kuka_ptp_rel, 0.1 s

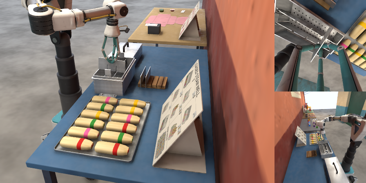R joints 76 48 -80 107 -96 94 -41, 435 -151 169, -8 0 -100, 16 -99 -1, 0, tips 0 -5 199, 4 5 199, -5 5 199. Torso joints 429. Base. Camera 1038 -1284 689, -33 81 -49, 93 37 -1

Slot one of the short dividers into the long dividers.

PTP_REL {A1 -0.44, A2 0.58, A3 -0.01, A4 0.96, A5 -0.90, A6 -0.99, A7 0.32}
GRIP(17.2)
